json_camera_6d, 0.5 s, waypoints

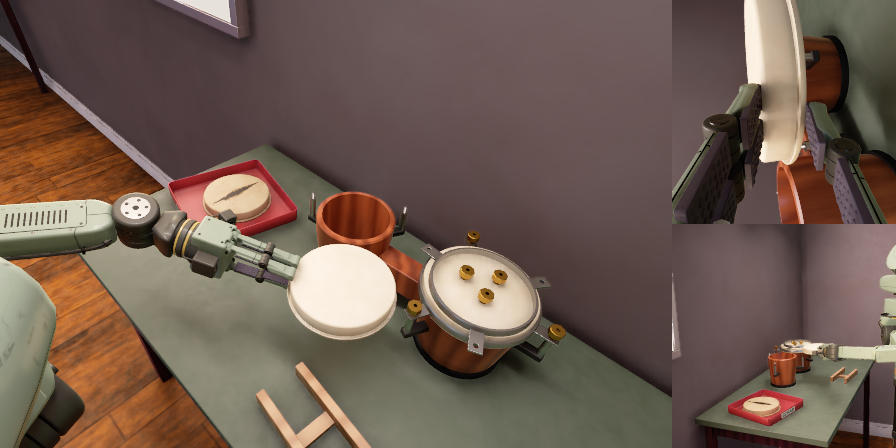R -86 80 650, 94 35 7, -30 67 68, 30. Base. Camera 697, 7 -73 -68
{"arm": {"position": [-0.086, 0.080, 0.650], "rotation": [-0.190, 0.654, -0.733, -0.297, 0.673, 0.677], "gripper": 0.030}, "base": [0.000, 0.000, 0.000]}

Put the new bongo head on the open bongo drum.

{"arm": {"position": [-0.054, -0.014, 0.721], "rotation": [0.298, 0.660, -0.689, -0.287, 0.751, 0.595], "gripper": 0.024}, "base": [0.000, 0.000, 0.000]}
